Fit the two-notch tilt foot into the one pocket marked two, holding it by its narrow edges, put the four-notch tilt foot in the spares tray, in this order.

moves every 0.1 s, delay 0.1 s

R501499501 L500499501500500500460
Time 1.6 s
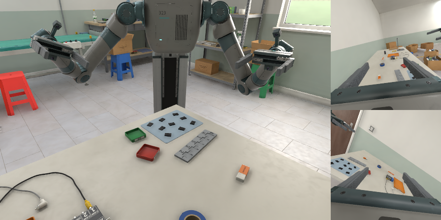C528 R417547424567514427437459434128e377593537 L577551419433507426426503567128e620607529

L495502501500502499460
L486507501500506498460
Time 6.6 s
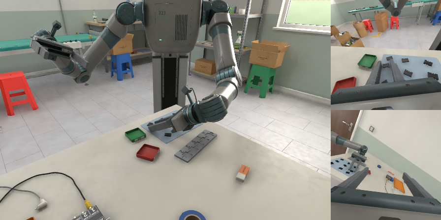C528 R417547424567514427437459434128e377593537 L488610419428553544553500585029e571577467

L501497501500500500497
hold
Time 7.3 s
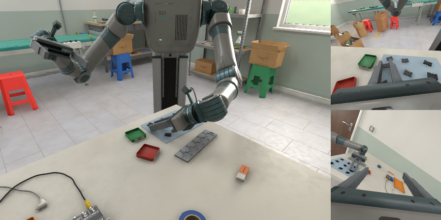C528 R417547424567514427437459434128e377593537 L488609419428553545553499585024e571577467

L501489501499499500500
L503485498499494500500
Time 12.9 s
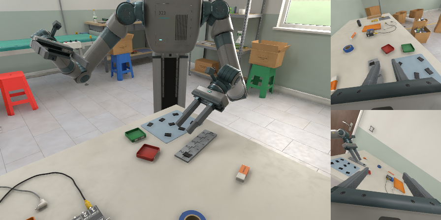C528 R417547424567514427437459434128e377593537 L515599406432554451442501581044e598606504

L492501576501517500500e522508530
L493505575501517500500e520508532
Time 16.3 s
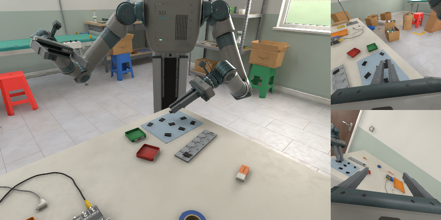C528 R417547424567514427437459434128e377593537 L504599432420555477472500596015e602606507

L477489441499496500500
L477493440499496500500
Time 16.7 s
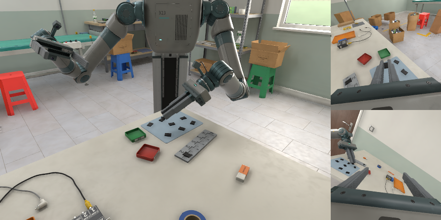C528 R417547424567514427437459434128e377593537 L495596410421555474468499595015e591600492

L477504440499496500500e464480466
L478508441499496500500e464479469
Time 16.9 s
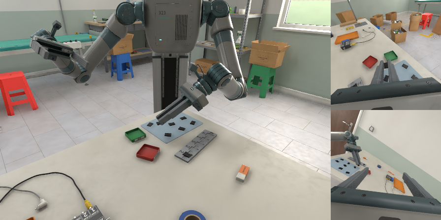C528 R417547424567514427437459434128e377593537 L492597402421555473467499594015e585596486

L479511445499496500500e467479472
L482514451499496499500e470480476
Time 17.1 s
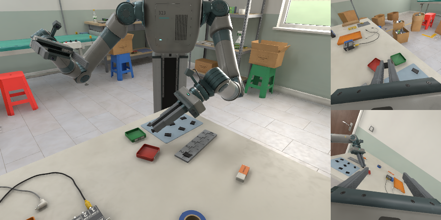C528 R417547424567514427437459434128e377593537 L487599390421554471465499594015e580593481

L486514462499496499500
L491512473
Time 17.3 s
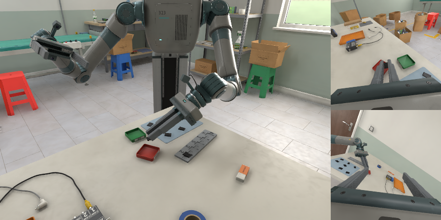C528 R417547424567514427437459434128e377593537 L485601385422555470464500593015e575590477

L495508485
hold
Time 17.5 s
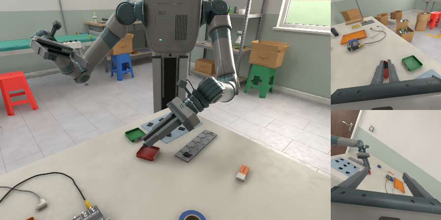C528 R417547424567514427437459434128e377593537 L484603381423555469462500593015e573588476

hold
hold
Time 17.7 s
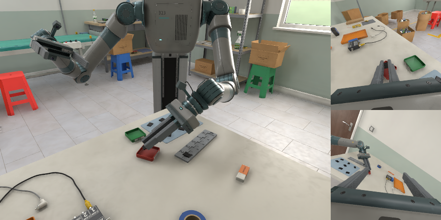C528 R417547424567514427437459434128e377593537 L484603381423555468462500593015e573588476

hold
L501504501
L501509501
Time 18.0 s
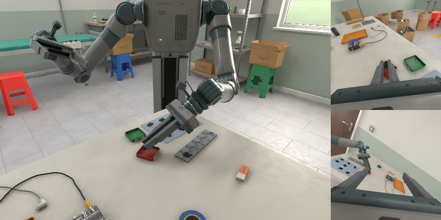C528 R417547424567514427437459434128e377593537 L484603381423555468462500593015e573588476

L501513501
L501513501
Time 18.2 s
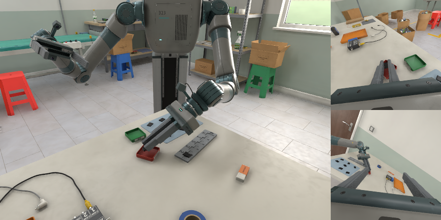C528 R417547424567514427437459434128e377593537 L484606381423555468462500593015e573589477

L501510501
L501506501
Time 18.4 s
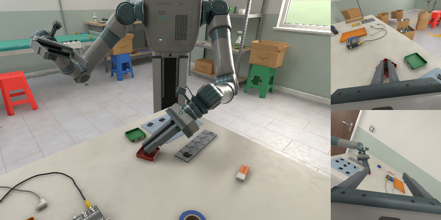C528 R417547424567514427437459434128e377593537 L484608381423555468462500593015e573589477

L501503501
hold
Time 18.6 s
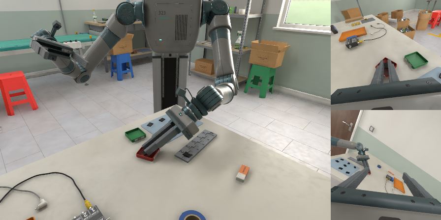C528 R417547424567514427437459434128e377593537 L484609381423555468462500593015e572590477

hold
L501499501500500500510
L501499501500500500506
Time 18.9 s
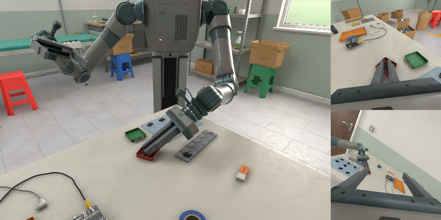C528 R417547424567514427437459434128e377593537 L484609381423555468462500593015e572590477

hold
hold
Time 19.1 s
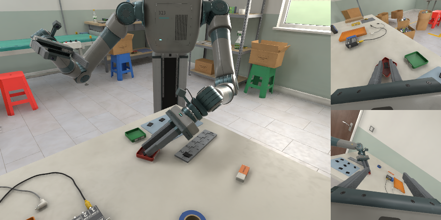C528 R417547424567514427437459434128e377593537 L484609381423555468462500593021e572590477

hold
L501492501
L502484501
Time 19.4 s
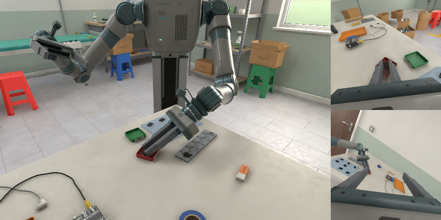C528 R417547424567514427437459434128e377593537 L484609381423555468462500593021e573590477

L506473503
L512464506e509495495
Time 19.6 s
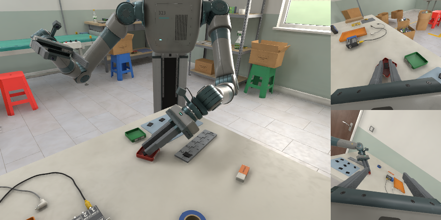C528 R417547424567514427437459434128e377593537 L484607381423555468462500593021e573589477

L522459510
L529459512500500500540
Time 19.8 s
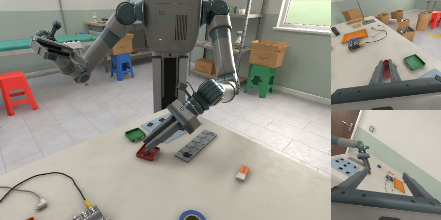C528 R417547424567514427437459434128e377593537 L487599382423555468462500592021e576588476

L528466512500500500540
L523475510500500501535
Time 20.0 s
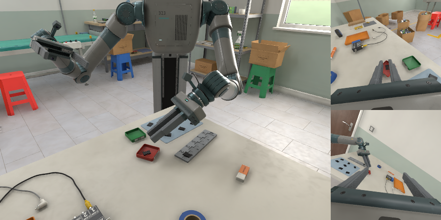C528 R417547424567514427437459434128e377593537 L492592384423555467461501592060e580588476

L513486507
L507493504
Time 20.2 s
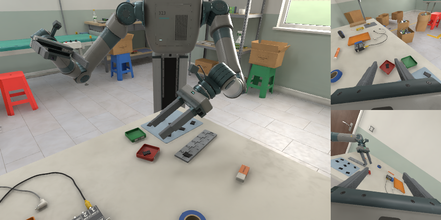C528 R417547424567514427437459434128e377593537 L495590385423555467461500592064e583587476

hold
hold
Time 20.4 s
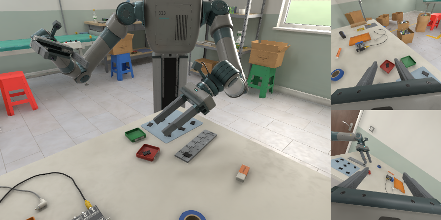C528 R417547424567514427437459434128e377593537 L495589385423554468461500592064e583588476

hold
hold
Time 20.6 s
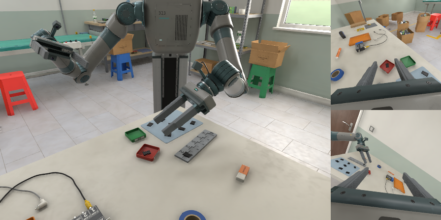C528 R417547424567514427437459434128e377593537 L495589386423554468462500592064e583588476

hold
hold
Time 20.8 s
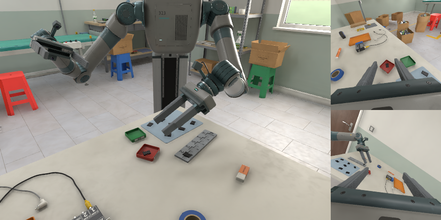C528 R417547424567514427437459434128e377593537 L495589386423554468462500592064e583588476

hold
hold
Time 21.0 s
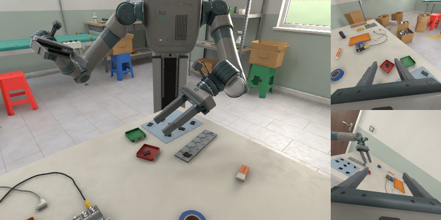C528 R417547424567514427437459434128e377593537 L495589386423554468462500592064e583588476

hold
hold
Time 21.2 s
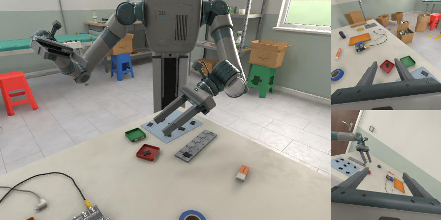C528 R417547424567514427437459434128e377593537 L495589386423554468462500592064e583588476

done
